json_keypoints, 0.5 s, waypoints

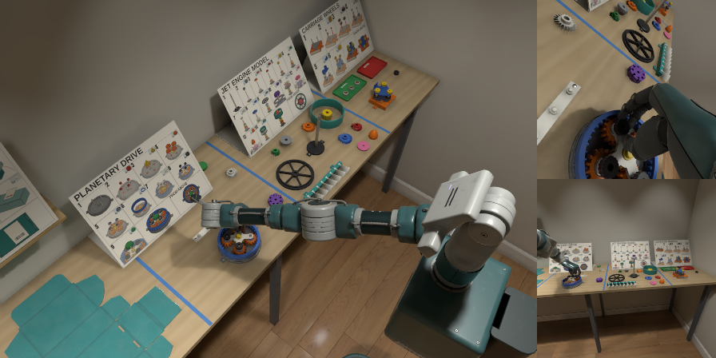R 659 -99 59, 0 0 -100, -14 -99 0, 12, tips 5 35 122, 24 66 125, 5 60 123, -10 43 56, -22 42 51. Base. Camera 131 522 1351, 34 -51 -79, -84 -55 0
{"arm": {"points": [659.0, -99.2, 178.9, 661.0, -83.2, 58.9, 656.4, -115.4, 58.9], "thumb": [4.6, 35.4, 121.8], "index": [24.1, 65.6, 125.4], "middle": [5.3, 60.1, 123.2], "ring": [-10.0, 43.1, 55.7], "little": [-22.0, 41.9, 50.8]}, "base": [0.0, 0.0, 0.000]}

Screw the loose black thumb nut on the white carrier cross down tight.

{"arm": {"points": [662.0, -98.6, 179.7, 665.5, -71.5, 59.7, 658.2, -126.1, 59.8], "thumb": [15.2, 20.2, 124.0], "index": [24.2, 70.9, 125.4], "middle": [6.2, 73.0, 125.2], "ring": [-10.0, 41.1, 59.7], "little": [-22.1, 40.9, 53.9]}, "base": [0.1, 0.0, 0.000]}
